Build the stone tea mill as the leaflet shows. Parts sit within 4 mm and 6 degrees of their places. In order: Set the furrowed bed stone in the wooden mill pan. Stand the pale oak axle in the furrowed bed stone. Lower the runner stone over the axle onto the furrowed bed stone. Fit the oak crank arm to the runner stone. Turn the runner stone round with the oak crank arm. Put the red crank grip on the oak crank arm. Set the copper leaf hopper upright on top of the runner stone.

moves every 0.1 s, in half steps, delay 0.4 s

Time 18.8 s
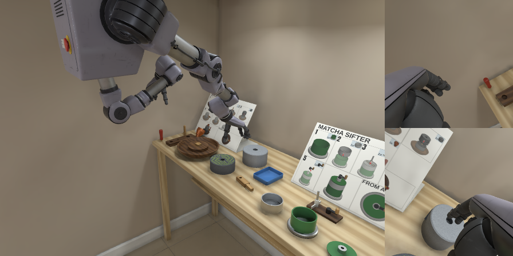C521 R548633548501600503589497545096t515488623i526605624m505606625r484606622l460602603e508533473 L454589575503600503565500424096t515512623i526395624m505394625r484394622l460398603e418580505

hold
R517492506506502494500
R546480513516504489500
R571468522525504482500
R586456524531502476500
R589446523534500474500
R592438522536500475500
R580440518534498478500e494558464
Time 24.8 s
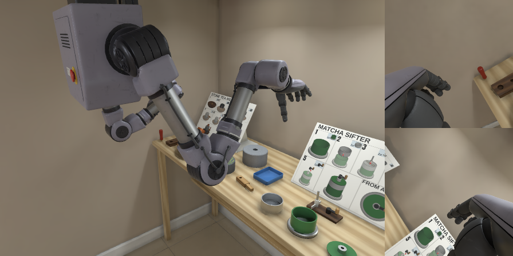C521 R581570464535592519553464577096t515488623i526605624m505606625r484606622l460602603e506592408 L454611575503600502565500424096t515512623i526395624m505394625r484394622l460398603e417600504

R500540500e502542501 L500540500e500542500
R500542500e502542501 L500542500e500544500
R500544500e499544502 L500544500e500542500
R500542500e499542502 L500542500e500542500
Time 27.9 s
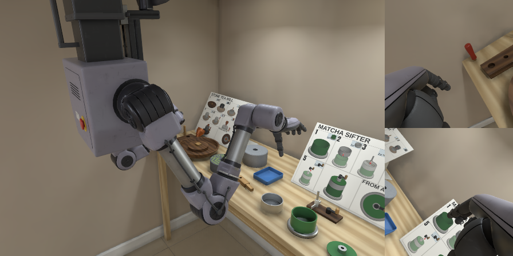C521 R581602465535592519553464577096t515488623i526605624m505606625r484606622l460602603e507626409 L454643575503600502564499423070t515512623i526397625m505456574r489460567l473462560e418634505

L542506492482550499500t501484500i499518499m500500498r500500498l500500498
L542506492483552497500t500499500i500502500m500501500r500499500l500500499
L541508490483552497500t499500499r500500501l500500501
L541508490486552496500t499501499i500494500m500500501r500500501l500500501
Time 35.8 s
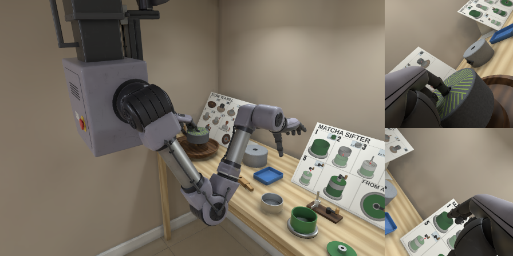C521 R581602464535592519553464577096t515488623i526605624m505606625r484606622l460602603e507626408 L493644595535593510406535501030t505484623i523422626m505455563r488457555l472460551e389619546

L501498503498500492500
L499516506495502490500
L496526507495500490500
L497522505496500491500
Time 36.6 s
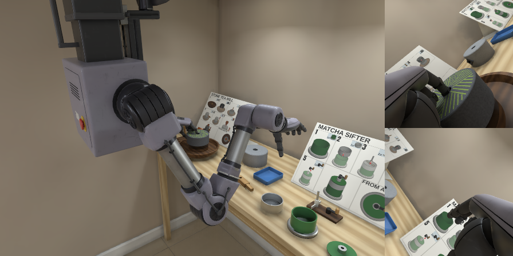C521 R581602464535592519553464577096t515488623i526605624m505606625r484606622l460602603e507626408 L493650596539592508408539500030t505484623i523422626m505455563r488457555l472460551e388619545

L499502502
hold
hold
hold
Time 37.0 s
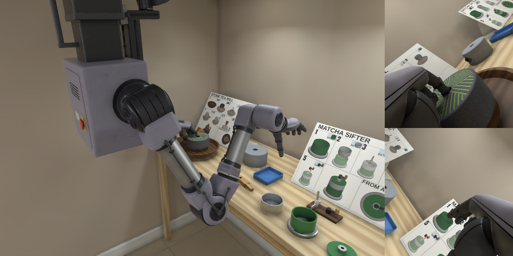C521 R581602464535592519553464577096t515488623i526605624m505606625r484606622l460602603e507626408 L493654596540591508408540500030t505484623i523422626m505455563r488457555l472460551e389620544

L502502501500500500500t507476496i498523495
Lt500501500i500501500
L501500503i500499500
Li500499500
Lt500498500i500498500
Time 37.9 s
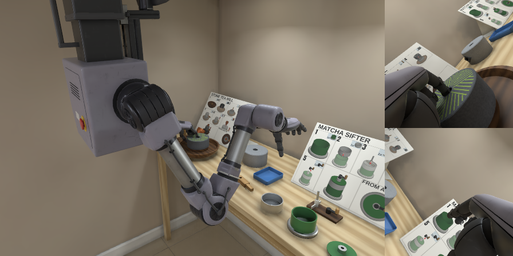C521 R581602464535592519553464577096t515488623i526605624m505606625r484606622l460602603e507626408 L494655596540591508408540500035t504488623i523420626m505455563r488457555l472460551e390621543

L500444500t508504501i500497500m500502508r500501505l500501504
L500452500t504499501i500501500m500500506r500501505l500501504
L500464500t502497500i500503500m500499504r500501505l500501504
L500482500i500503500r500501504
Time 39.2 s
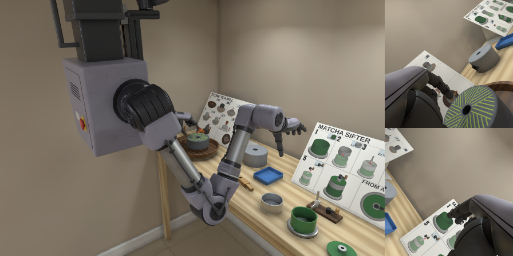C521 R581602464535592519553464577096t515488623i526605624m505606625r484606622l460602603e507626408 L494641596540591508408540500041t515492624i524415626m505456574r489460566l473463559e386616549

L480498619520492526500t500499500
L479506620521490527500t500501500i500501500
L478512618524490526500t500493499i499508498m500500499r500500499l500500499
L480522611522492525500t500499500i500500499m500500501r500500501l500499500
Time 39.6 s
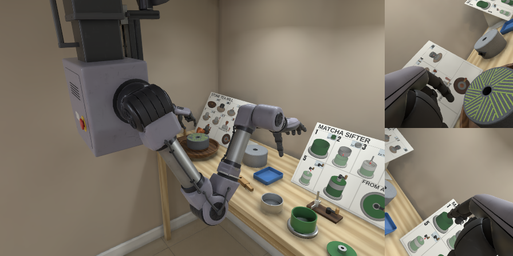C521 R581602464535592519553464577096t515488623i526605624m505606625r484606622l460602603e507626408 L491638612530594518405531500030t515484624i523422626m505456574r489460566l473463559e391613555

L483528602519492523500t501497500i500503500m500501500r500501500
L488530579515494518500t500501501i500496501m500500501r500500501l500500501
L492528549512496512500
L496520523
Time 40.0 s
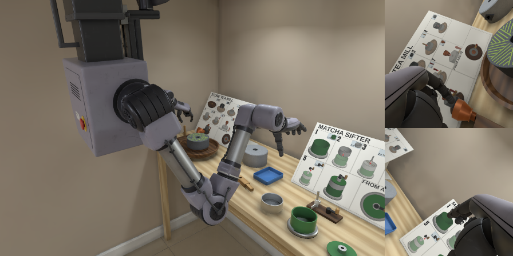C521 R581602464535592519553464577096t515488623i526605624m505606625r484606622l460602603e507626409 L486638638512594533401513497027t515483624i523427625m505456574r489460566l473463559e406609562

R500500500
hold
L500500500502500501500
hold
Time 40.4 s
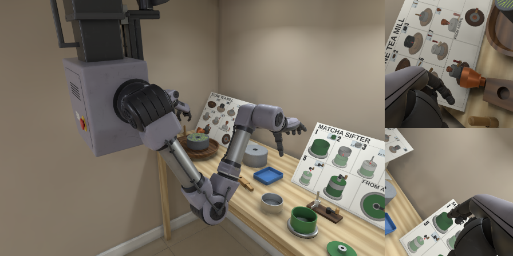C521 R581602464535592519553464577096t515488623i526605624m505606625r484606622l460602603e507626409 L482644655499591542400502494025t515482625i523427625m505457575r489460566l473462560e420603565

L500504500t500496500i500501500
L500518500t500493500i499505500
L501534498
L501542498t500494500i499505500
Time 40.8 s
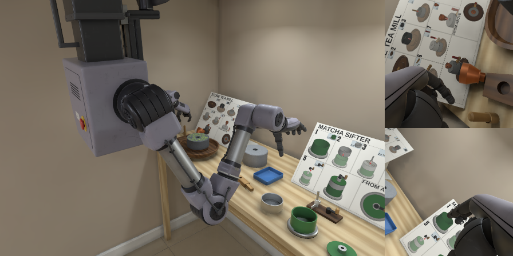C521 R581602464535592519553464577096t515488623i526605624m505606625r484606622l460602603e507626409 L482645656498590543400501494026t515482625i523426626m505456575r489460566l473462560e421603565

L501540498t500495500i500505500
L500536500t500495500i500505500
L500532500t500495500i500505500
L500520500t500495500i500505500
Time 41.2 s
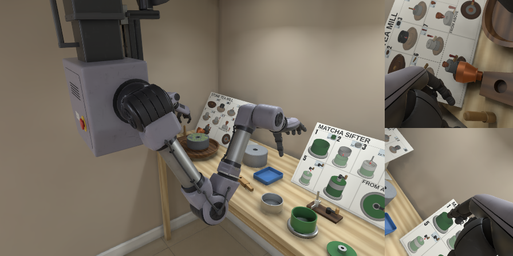C521 R581602464535592519553464577096t515488623i526605624m505606625r484606622l460602603e507626409 L482649656498590544400501494018t515476625i523430626m505456575r489460566l473462560e421603565

Lt500495500i500505500
Lt500494500i500505500
Lt500494500i500505500
Lt501496499i500504499m500500499r500500499l500500499
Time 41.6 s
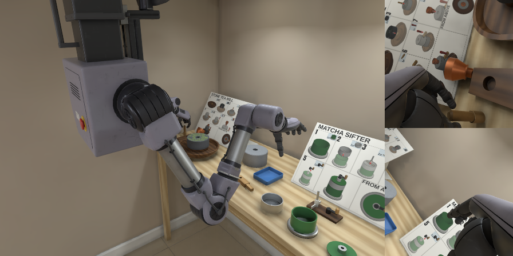C521 R581602464535592519553464577096t515488623i526605624m505606625r484606622l460602603e507626409 L482657656498590544400501494009t515470625i522436626m505456575r489460566l473462560e424604564

Lt501492497i499508497m500500497r500500498l500500498
L500498500t502488495i499512495r500500497l500500497
L501478498m500500497r500500497
L502452492t502487496i499513495m500500497r500500497l500500498
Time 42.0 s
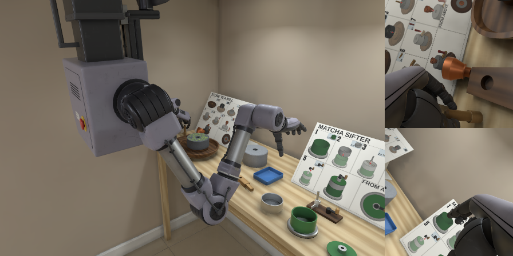C521 R581602464535592519553464577096t515488623i526605624m505606625r484606622l460602603e507626409 L482657656498590544400501494003t515466625i522439626m505456575r489460566l473462560e424604564

L508434475i499512496m500500497r500500497l500500498
L515426455t503488497m500500497r500500497l500500498
L524430433499500497500
L528438419499500495500i499513495m500500497r500499497l500500498
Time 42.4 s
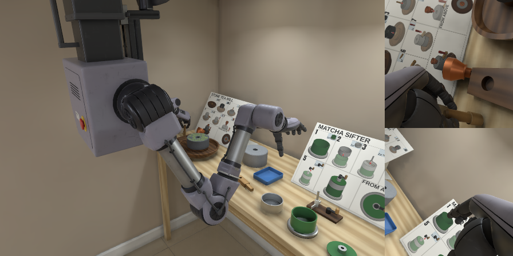C521 R581602464535592519553464577096t515488623i526605624m505606625r484606622l460602603e507626409 L483656655498590544400501494001t514465624i522440626m505456572r489460564l473462557e423604564

L531450406
L534458401498500496500m500500497r500499497l500499498
L535468402496500495500
L536474398496500495500i499512496m500499497r500499498l500499498
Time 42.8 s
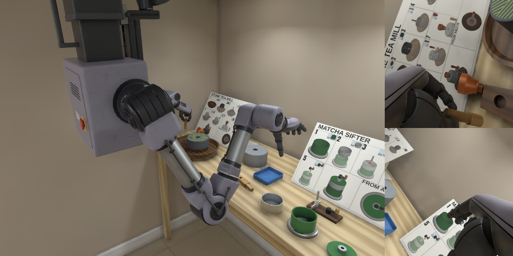C521 R581602465535592519553464577096t515488623i526605624m505606625r484606622l460602603e507626409 L485641647498590544400501494001t514464624i522440626m505456568r489460560l473462555e416608561

L536480398498500496500
L537486396499500495500
L536494398i499513495r500499500l500499499
L531502409498502496500
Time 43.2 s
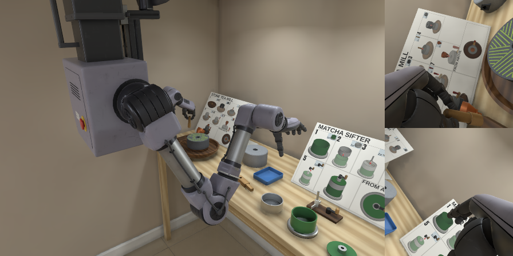C521 R581602464535592519553464577096t515488623i526605624m505606625r484606622l460602603e507626409 L492632626501590543400505493001t514465625i522441626m505456565r488458557l473462553e413616553

L526508429
L517512452499500497500
L511510474
hold
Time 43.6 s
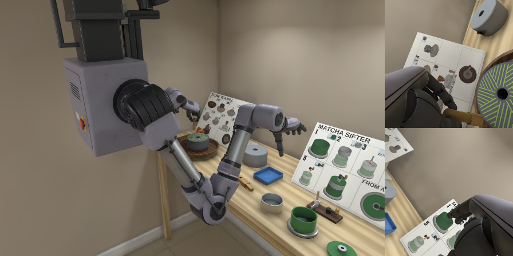C521 R581602464535592519553464577096t515488623i526605624m505606625r484606622l460602603e507626409 L499628605504590543401508493002t514464624i522440626m505455563r488457556l473461551e420624539

hold
hold
L498512499497500501500
L497522501t504488496l500499500
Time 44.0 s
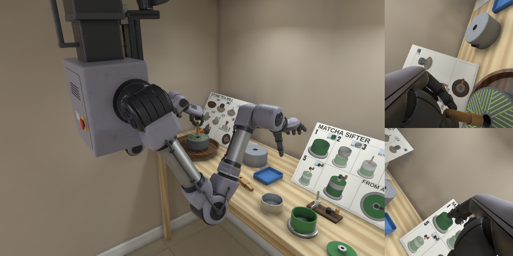C521 R581602464535592519553464577096t515488623i526605624m505606625r484606622l460602603e507626409 L503630593506591542401510493002t514465625i522441626m505455563r488457556l472460551e425628528

L497524501498500499500
L500520500
L500520500
L500524500
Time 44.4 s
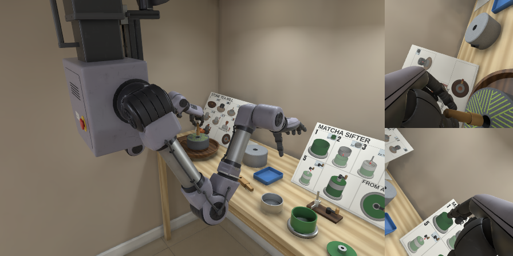C521 R581602464535592519553464577096t515488623i526605624m505606625r484606622l460602603e507626409 L503631593506591541401510493002t514465625i522441626m505455563r488457556l472460551e424629528

L500528500
L500526500
L500516500
hold
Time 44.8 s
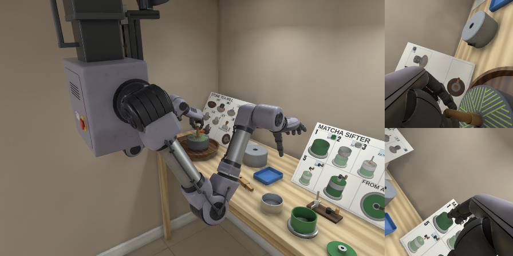C521 R581602464535592519553464577096t515488623i526605624m505606625r484606622l460602603e507626409 L503636593507591541401510493002t515465624i522441626m505455563r488457556l472459551e422629527

hold
Lt503491498i499510497
Lt501497499i500503499
Lt500501500i500499500
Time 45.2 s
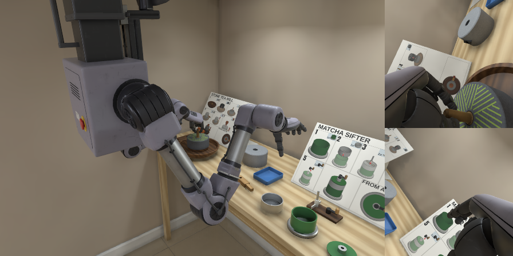C521 R581602464535592519553464577096t515488623i526605624m505606625r484606622l460602603e507626409 L503641593507591541401510493002t515465624i522441626m505455563r488457556l472459551e421630525

hold
Lt500501500i500499500
hold
Lt500503500i500497500
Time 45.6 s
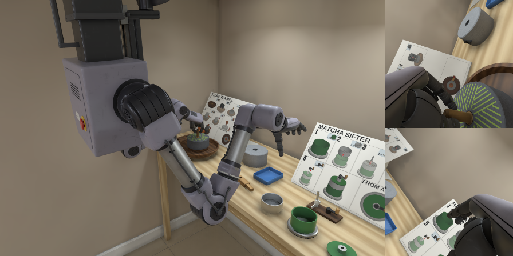C521 R581602464535592519553464577096t515488623i526605624m505606625r484606622l460602603e507626409 L503641593507591541401510493003t514466625i522440626m505455563r488457556l472459551e421630525

Lt501507500i501494500m500501503r500501503l500501502
Lt501510500i501491500m500501507r500502506l501502505
Li500494500m500501508r500503507l501503505
Lt500504500m500500506r500502506l500502506
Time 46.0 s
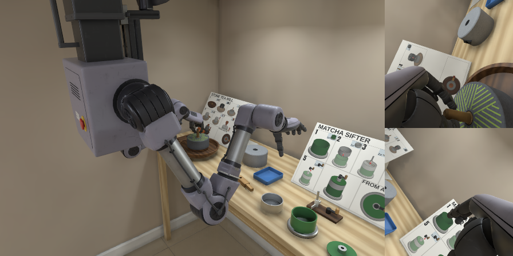C521 R581602464535592519553464577096t515488623i526605624m505606625r484606622l460602603e507626409 L503641593507591541401510493005t514467625i522438626m505455563r488457556l472459551e421630525

Lm500500505r500501504
L500496500
L500480500r500500502l500500501
L500462500r500500501l500500501
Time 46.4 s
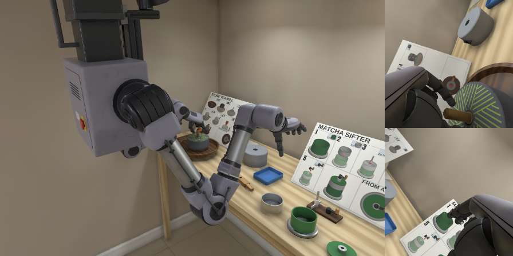C521 R581602464535592519553464577096t515488623i526605624m505606625r484606622l460602603e507626409 L503641593507591541401510493018t515476625i523430626m505457570r489460562l473462556e421630525

L500456500
L500462500
L500476500
hold
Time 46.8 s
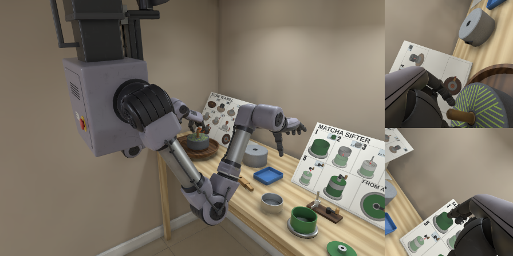C521 R581602464535592519553464577096t515488623i526605624m505606625r484606622l460602603e507626409 L503638593507591541401510493019t515477625i523430626m505457574r489460566l473463559e421630526

hold
hold
Lt500501500i500499500m500500501
Lt500508501i501490502m500499512
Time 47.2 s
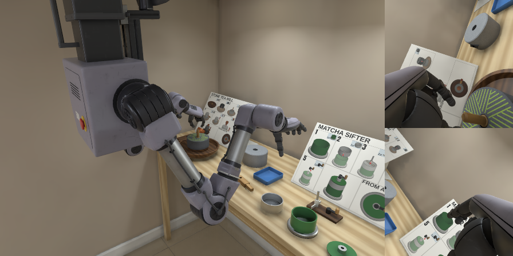C521 R581602464535592519553464577096t515488623i526605624m505606625r484606622l460602603e507626409 L503631593507591541401510493019t515477625i523430626m505457574r489460566l473463560e424629528

Lt500521501i502478501m500485535
Lt500530499i503470498m500463546
Lt500527498i502478498m500443537
Li501486498m500453517
Li501494498m500472502
Lm500489499
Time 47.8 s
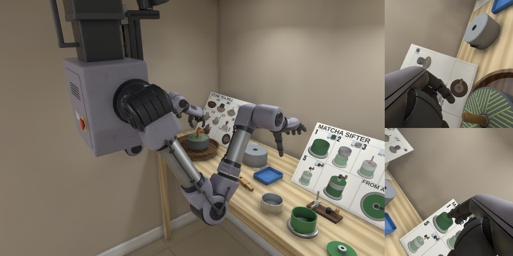C521 R581602464535592519553464577096t515488623i526605624m505606625r484606622l460602603e507626409 L503631593507591541401510493033t515485626i523419628m505455589r489460566l473463560e424629528

hold
hold
hold
hold
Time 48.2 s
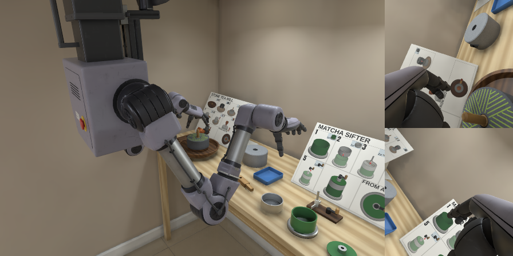C521 R581602464535592519553464577096t515488623i526605624m505606625r484606622l460602603e507626409 L503631593507591541401510493096t515511623i526396625m505398626r489460566l473463560e424629528

Rr501492501l500499501
Rr503462496l504480506
Rr505438470l511449498
Rr504447450l512439470
Rr502473454l508459452
Rr500495473l502486462
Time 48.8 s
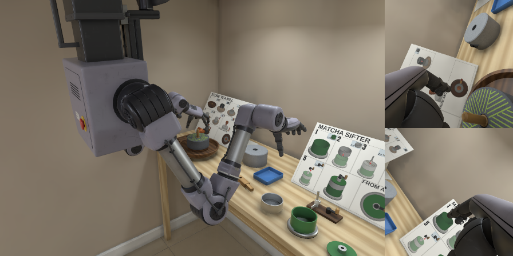C521 R581602464535592519553464577096t515488623i526605624m505606625r484601622l461601604e507626409 L503631593507591541401510493096t515512623i526398626m505394625r489460566l473463560e424629528

Rl500499484
Rr500500495l500500495
R500498512503502507500t500501500i500499500m500499500r500500498l500501497 L509496496496498500500t500499500i500498499m500502500
R502492532508504514500t500508502i500496501m500496500r500500498l500501497 L523490488486496496500
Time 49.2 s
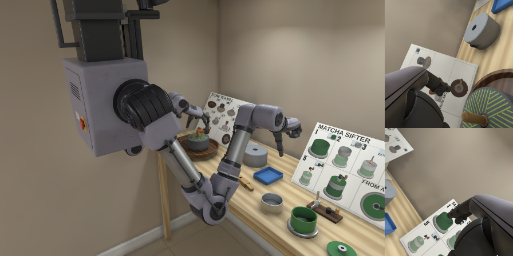C521 R581602464535592519553464577096t515488623i526605624m505606625r489540573l473536570e507626409 L503631593507591541401510493096t515512623i526398626m505394625r489460566l473463560e424629528

R507492558515504525500t500501500i500499500m500499500r500501500l500501499 L544486482475492492500
R508498580521506536500t500500501m500499500 L558486474465488488500
R508510596525508543500t500497499r500500501 L570490465459486487500
R508522603527510544500t500499500 L575494464455486485500
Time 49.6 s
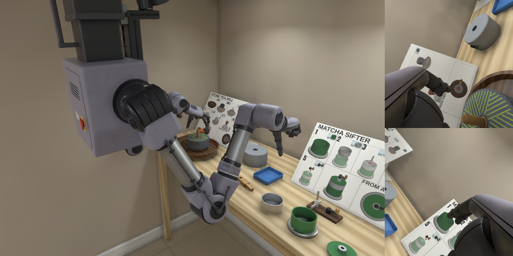C521 R581602466532592520554464576096t515489623i526604625m505606625r489540566l473537560e507626410 L504631592506592538401510492096t515511623i525399626m505395625r489460566l473463560e425628528

R509538606528510547500 L579500461452486483500
R508548603529510545500 L576504462454484484500
R508560603531510546500 L578508460451484485500
R508570600529510545500 L576512459454484484500
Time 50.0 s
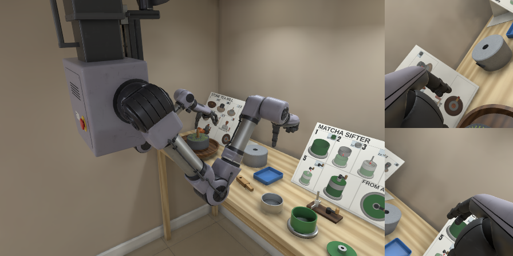C521 R582603484508594534567469568096t515489623i526604625m505604625r489540566l473538559e510622426 L517629586512598514403515480096t515511623i525401626m505396625r489460566l473463560e435625528

R506584599527508544500 L578516460452484483500
R506592587526508539500 L575520461454486484500
R505600578523510535500 L578526460452484483500
R504602563519508527500 L578532460454484484500
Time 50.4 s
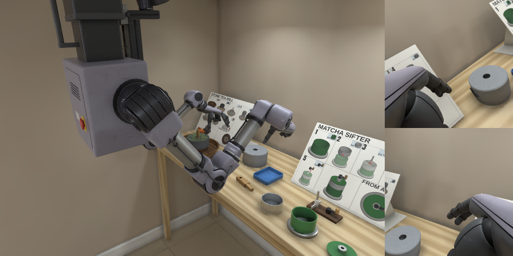C521 R583613507481583553580482558096t515490624i526604625m505604625r489540566l473538559e509619437 L534630576523596481408515464096t515511623i525401626m505396625r489460566l473463560e445621527

R504592544512506519500 L573538460455484485500
R504574528509506512500 L569544462457486486500
R502546513 L556546468465488488500
R501524503502502501500 L541542478476490490500
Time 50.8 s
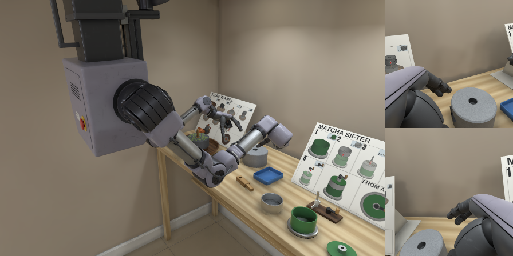C521 R583631526463564567586496552096t515490624i526604625m505604625r489540566l473538559e509616442 L550634566536581454414510450096t515511623i525401626m505396625r489460566l473463560e451618526

L523532488485492493500
L509516496
hold
hold
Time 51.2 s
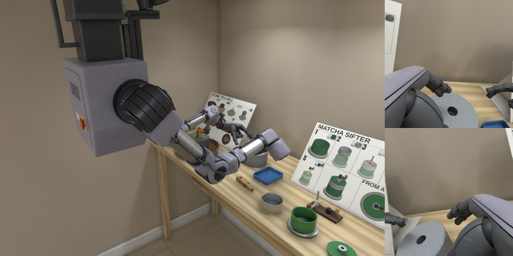C521 R583644531459557571587500549096t515490624i526604625m505604625r489540566l473538559e511614444 L564642558547561437419501441096t515511623i525401626m505396625r489460566l473463560e457615524

L500500500 B501499501
B504491510
B511478525
B519465540
B524458548
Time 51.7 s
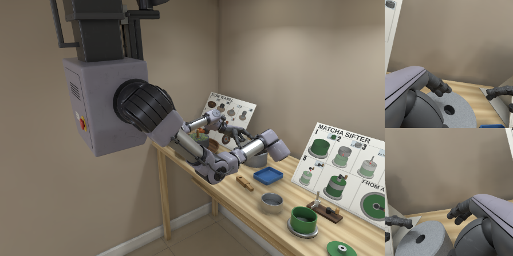C521 R583645531460557571587500549096t515490624i526604625m505604625r489540566l473538559e511614444 L566645557550558435421500439096t515511623i525401626m505396625r489460566l473463560e458614524

B523459547
B518467538
B509482521
hold
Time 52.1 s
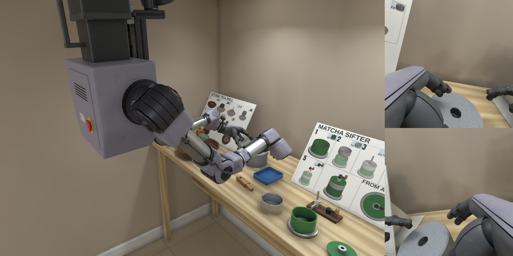C521 R585645536455557569584500555096t515490624i526604625m505604625r489540566l473538559e519614445 L567645561554558439425500434096t515511623i525401626m505396625r489460566l473463560e461614521

hold
hold
hold
hold
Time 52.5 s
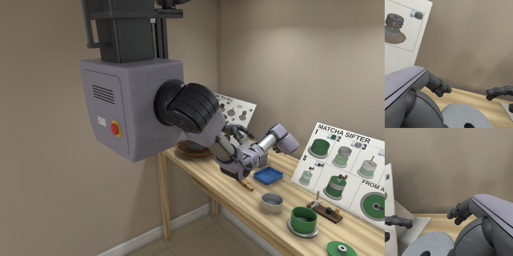C521 R590644546448558563577500564096t515490624i526604625m505604625r489540566l473538559e533614447 L568645569561558445433500426096t515511623i525400626m505396625r489460566l473463560e467614517

hold
R498524503 L501524498
R497548505 L504548498
R493562508 L503562495
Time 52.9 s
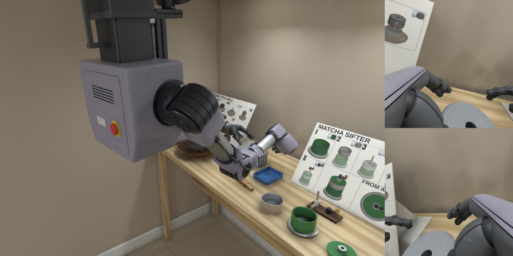C521 R589645546448557563577500564096t515490624i526604625m505604625r489540566l473538559e533614447 L568645569560558445433500426096t515511623i525400626m505396625r489460566l473463560e466614518

R492564509 L506562494
R485554517 L513554487
R479540523 L522538478
R475522527 L526522472500500500500i500496499
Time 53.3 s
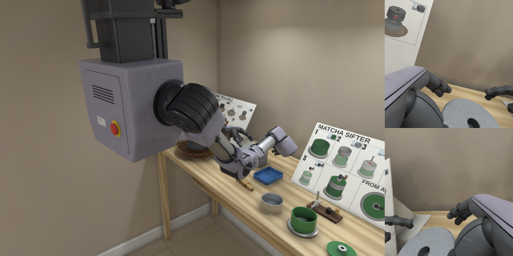C521 R588650547448557563577500564096t515490624i526604625m505604625r489540566l473538559e533614448 L568650568560558445433500426096t515511623i525400626m505396625r489460566l473463560e467613518

R471510529 L529512466t500498501
R467502532t502506502i500496502 L533504461
R464500532t504510504i499493503 L533500461t503491503
R467500527t506514506i499490504 L526500464498502499500
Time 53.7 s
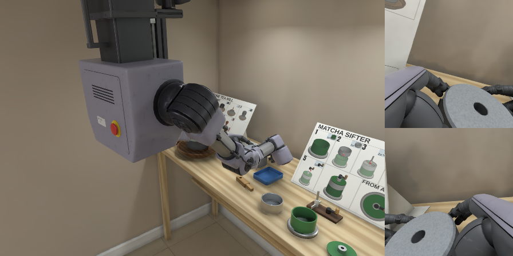C521 R586661550448557563577500564096t514487623i526605624m505604625r489540566l473538559e535610451 L571660566561558445433500426096t515512623i526397625m505396625r489460566l473463560e469611520

Rt508517507i499487505 Lt506483506i499510504m500506501r500500499l500500499
Rt506518506i499488504m500495501r500499500 Lr500500498l500500498
Rt505517506i499489504r500500498l500500498
R469496524m500495501 L523496469t506484506r500500498l500499498
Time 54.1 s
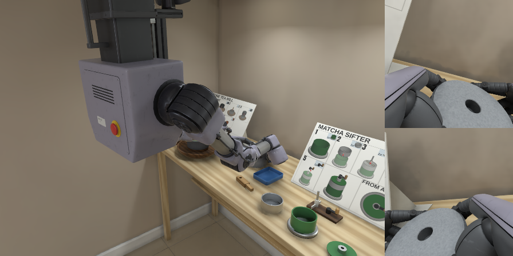C521 R583662553449558563578500563096t510479619i527613621m505607625r489540566l473538559e534609453 L574662563561558446434500425096t509521619i527388622m505394625r489460566l473463560e472609518

R469476524t506519508l500500498 L523476469
R469450524r500500499 L523450469
R475422527 L525422473
R484404535 L535402481
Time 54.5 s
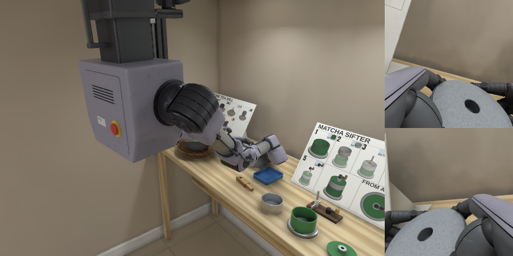C521 R583662553449558564578500563096t509476617i527614621m505606625r489540565l473538559e534609453 L574662563561558446434500425096t509520619i527388622m505393625r489460564l473463558e472609518

R488396539 L539394486
R488398539 L539396486
R490404540 L542402488
R497404545 L546402493
